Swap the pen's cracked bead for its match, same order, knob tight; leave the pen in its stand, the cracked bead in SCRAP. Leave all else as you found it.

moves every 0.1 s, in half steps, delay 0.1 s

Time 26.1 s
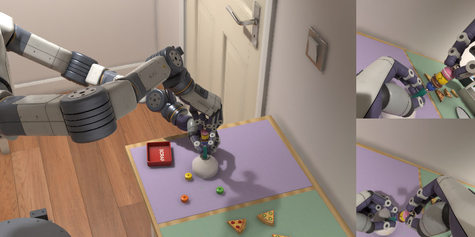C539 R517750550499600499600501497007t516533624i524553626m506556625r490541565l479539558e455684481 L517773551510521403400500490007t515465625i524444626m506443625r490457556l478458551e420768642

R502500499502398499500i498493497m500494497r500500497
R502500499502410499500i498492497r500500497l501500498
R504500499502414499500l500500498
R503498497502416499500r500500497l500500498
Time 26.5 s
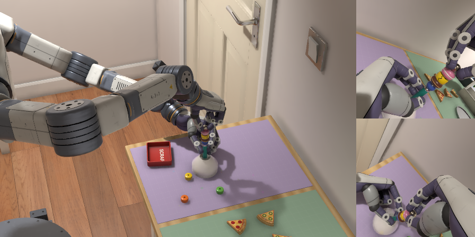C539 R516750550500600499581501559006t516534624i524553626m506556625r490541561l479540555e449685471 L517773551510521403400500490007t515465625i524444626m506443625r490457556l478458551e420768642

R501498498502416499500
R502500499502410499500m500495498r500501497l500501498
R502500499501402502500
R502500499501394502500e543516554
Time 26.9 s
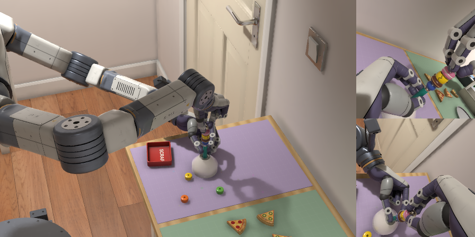C539 R517750550501600499536500593006t516534624i524553626m506556625r490541558l478541553e451694470 L517773551510521403400500490007t515465625i524444626m506443625r490457556l478458551e420768642

R501500502501388502500t499511496r500501498l500501498e550490581
R501500502501382502500e552470610
R501502502501378502500e553470634
R500500500501392502500e544474631
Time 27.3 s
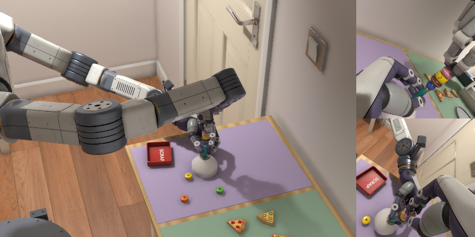C539 R517750550500600499465501594006t515533624i524553626m506556625r490542556l478542551e460694483 L517773551510521403400500490006t515465625i524444626m506443625r490457556l478458551e420768642

R501498502500432500500
R500498500500472500500
Rt499510498i499495498r500501500
hold
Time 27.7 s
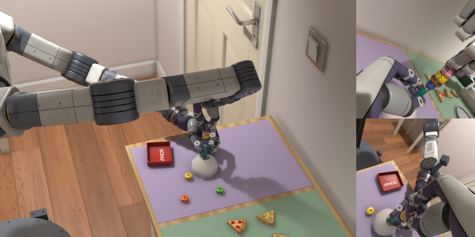C539 R517750550501600500431500573006t515533624i524552626m506556625r490542556l478542551e465691499 L517773552510521403400500490006t515465625i524444626m506443625r490457556l478458551e420768642

hold
Rt500508497m500496498
Ri499496499
R500498500
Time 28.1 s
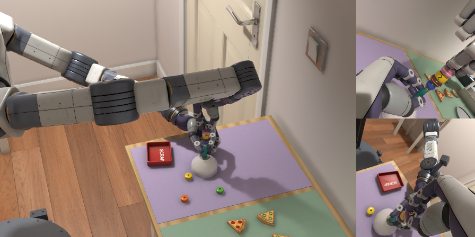C539 R517750550500600500431500573007t514533624i524552626m507556625r490543556l478542551e465691499 L517773552510521403400500490006t515465625i524444626m506443625r490457556l478458551e420768642

hold
hold
R501498502500504500500t500505499i499497499m500497499
R502498501500516500500t500501500i500499500m500499500
R502500499500554500500t500498500i500502500m500502500e481502439
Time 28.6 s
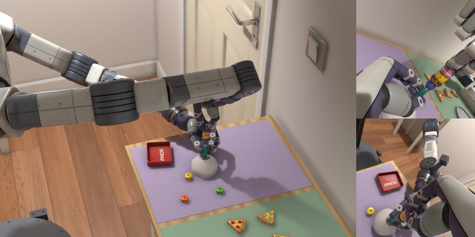C539 R517750550500600500433500574007t514533624i524552626m507557626r490543556l478542551e465691499 L517773552510521403400500490006t515465625i524444626m506443625r490457556l478458551e420768642

R502500499500594500500t500496500i500505501m500504500
R499498498500620500500t500493499i500510499m500508499r500499501l500499501e444484385
R499496498502628499500t500496500i501513499m500507499r500499502
R498498501502626499500t501500500i499509499m500504500r500498506l501498505e434440434
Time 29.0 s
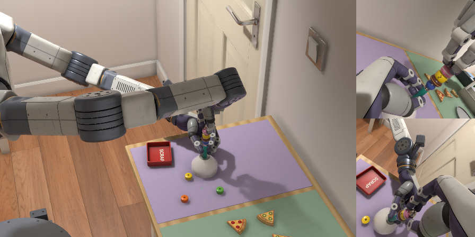C539 R517750550500600499485501599019t514528624i524559626m507563625r490542556l478541551e459689485 L517773551510521403400500490006t515465625i524444626m506443625r490457556l478458551e420768642

R499500502502620499500i499504500r500499504l501499504
R499500502502598499500r500497504l501499506
R499500502501572498500i500499500r500498503
R500500500499554498500i500499500r500499503l500499504 Lt502482494i499510497m499508496
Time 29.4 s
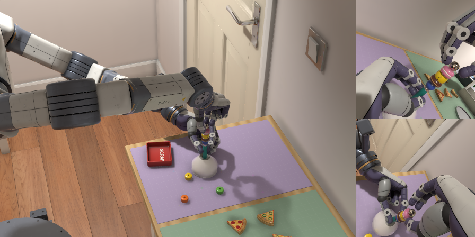C539 R517750550500600500558500582022t515529624i524566625m507565625r490539563l479539558e447672480 L517773552510521403400500490006t515465625i524444626m506443625r490457556l478458551e420768642

R500500500500550500500l500500502
R500500500500548500500r500501501e479434563
R500500500500548500500r500501501e486458544
R500500500498548501500r500501501e495484518
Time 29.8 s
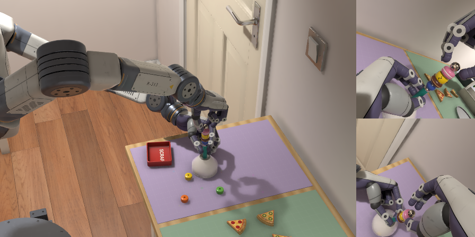C539 R517750550500600500578500562022t515529624i524565625m507565625r490540565l479539560e444662488 L517773552510521403400500490006t515465625i525444626m506443625r490457556l478458551e420768642

R500500500500548500500r500501501e499498504
R502500499500548500500e503502503
R500500500500548500500e506502506
R500500500500558500500e513508509
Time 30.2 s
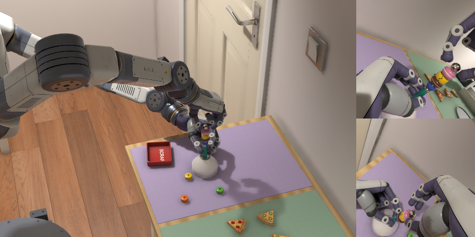C539 R517750550500600500595500532022t515529624i524565625m507565625r491541566l479539560e443660491 L517773551510521403400500490006t515465625i525444626m506443625r490457556l478458551e420768642

R501500502500580500500e525518513
R502500501500600500500e542536521
R504500501500616500500e559556528
R502500499500622500500e571578533
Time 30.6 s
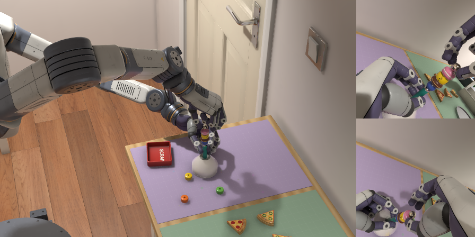C539 R517750550500600500599500483022t515529624i524565625m507565625r491541566l479539560e447663493 L517773551510521403400500490006t515465625i525444626m506443625r490457556l478458551e420768642

R500502500500622500500e579604534
R498502501500612500500e577620533
R498504499500578500500e553594524
R499504498501538502500
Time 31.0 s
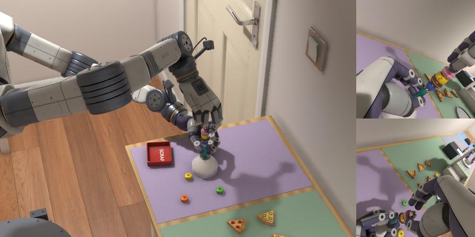C539 R517750550501600500560500420022t515529624i524565625m507565625r491541566l479539560e461681499 L517773552510521403400500490006t515465625i525444626m506443625r490457556l478458551e420768642

R500500500501510502500
hold
hold
R499502498500496500500t500504500i500495500m499495500
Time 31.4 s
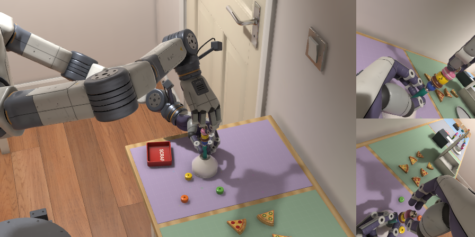C539 R517750550500600500552500415022t515529624i524565625m507565625r491541566l479539560e464687500 L517773552510521403400500490006t515465625i525444626m506443625r490457556l478458551e420768642

R498502494500494500500
R496502495500488500500t500504500i500494500m500495500e493488492
R498500499500478500500t500504500i500494500m500495500
R500500500500444500500t500498500i500494500m500495500
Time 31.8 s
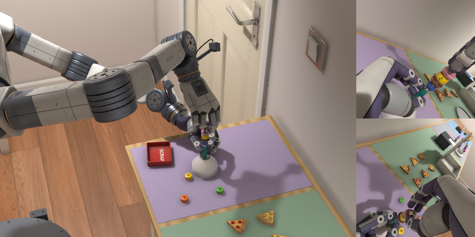C539 R517750550500600500557500418012t515532624i524559626m506560625r491541566l479539560e464686499 L517773551510521403400500490006t515465625i525444626m506443625r490457556l478458551e420768642

R502500499500408500500i500494500m500494500
R501500498500382500500t500501500i500495500m500499500e458496402
R499500498500376500500t500508499i499499499m500499499l500500499e450496402
R498500501500374500500t500513497i499498498m500498498r499500497l500500497e447498409 Li497510496m500507497
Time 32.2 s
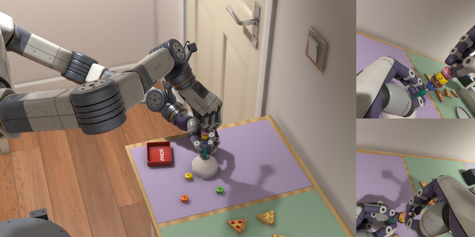C539 R517750550500600500593500463009t516531625i524554626m506555626r491541566l479539560e459685488 L517773551510521403400500490006t515465625i525444626m506443625r490457556l478458551e420768642

R499500502500376500500t501514496i499497498m500495497l501500497e450496425
R500498500502388499500t500511496i499495497r500500497e460494445
R502498499502402499500t500511497i498493498m499493497r500500497l501501498
R502498499504410499500l501500498
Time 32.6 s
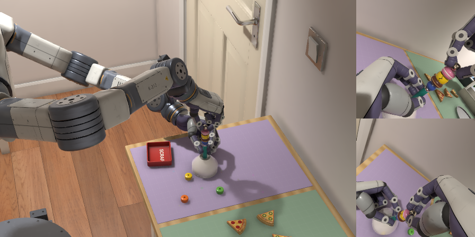C539 R517750550499600499593501538007t516534624i524555625m507556625r490540563l479539557e450683474 L517773551510521403400500490006t515465625i525444626m506443625r490457556l478458551e420768642

R502500499502412499500r500500497l500500498
R502500499502414499500m500494498r500500497l500500498
R502500499502412499500
R501500502502406499500r500501497l500501498
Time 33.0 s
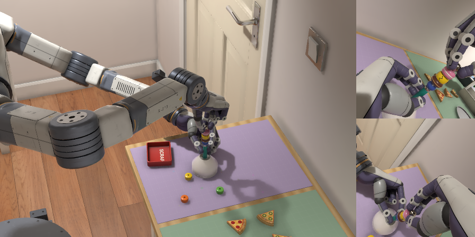C539 R517750550500600499558501582006t516534624i523555626m506555625r490540559l479540554e449690469 L517773551510521403400500490006t515465625i525444626m506443625r490457556l478458551e420768642

R500500500500398500500 Lt503481493
R501500502500392500500
R501500502501386502500r500501499l500501499e551482593
R501500502500380500500e554462622
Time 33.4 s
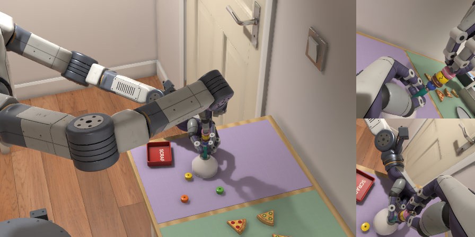C539 R517750550500600500495500600006t516534624i523555626m506555625r490541557l478541552e456697475 L517773551510521403400500490006t516465625i525444626m506443625r490457556l478458551e420768642

R501500502500378500500e549462642
R501500502500408500500m500495497r499501499e532476614
R500498500500452500500
Rt500511497i499494498l500500499
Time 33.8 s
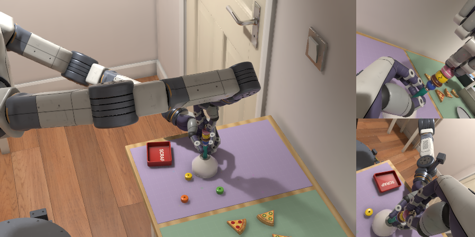C539 R517750550500600501433500574007t516534624i523555626m506555625r490542556l478542551e465691497 L517773552510521403400500490006t516465625i525444626m506443625r490457556l478458551e420768642

R499500496t500508497i500496498m500496498
hold
Rl501500500
Rt500507498l500500501
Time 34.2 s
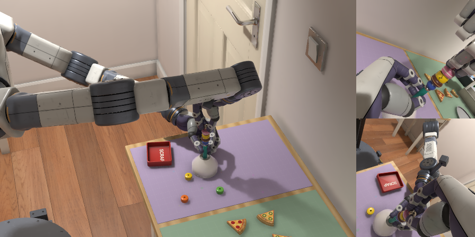C539 R517750550500600500432500573007t515534624i524555625m507556625r490543556l478542551e465691500 L517773552510521403400500490006t516465625i525444626m506443625r490457556l478458551e420768642

R499500498500502500500t500503499i499498499m500498499
R499500498500510500500t500499500i500501500m500501500l499500500
R500500500498542501500t500498500i500503500m500503500l500500499e485504450
R502500499498584501500t500496500i500505500m500505500
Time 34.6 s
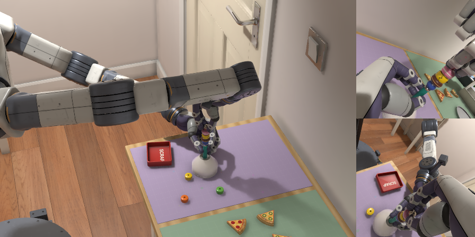C539 R517750550500600500434500576009t515532624i524556625m507557625r489543556l477542551e465691499 L517773552510521403400500490006t516465625i525444626m506443625r490457556l478458551e420768642

R501498498500614500500t500494500i500510500m500508500r500499502l501499502
R499498498501626498500t500497500i500508500m500507500r500498506
R498498501501626498500m500504500r500500505l501498506
R499498504501624498500t500501500i499501500m500501500r500499503l501499503
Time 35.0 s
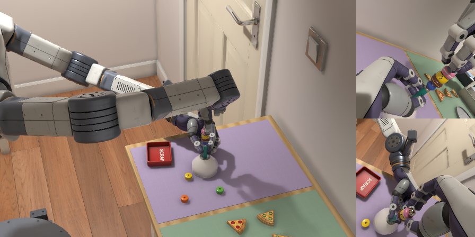C539 R517750550500600499500501600023t515528624i524565625m507565625r490541559l478541553e457687482 L517773551510521403400500490006t516465625i525444626m506443625r490457556l478458551e420768643

R499498502502604499500r500500502l501498503
R498498501502578499500r500500503l501499503
R500500500502556499500r500500502
R502500499500548500500r500500502
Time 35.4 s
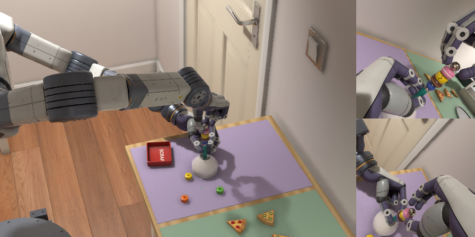C539 R517750550500600500559500581022t515528624i523565625m507565625r490541563l479539557e447673480 L517773552510521403400500490006t516465625i525444626m506443625r490457556l478458551e420768642

R500500500500546500500r500500502l500500501
R500500500498544501500l500500501e482450551
R498500501498546501500r500499501e489474526
R500500500500546500500r500499501e497494505
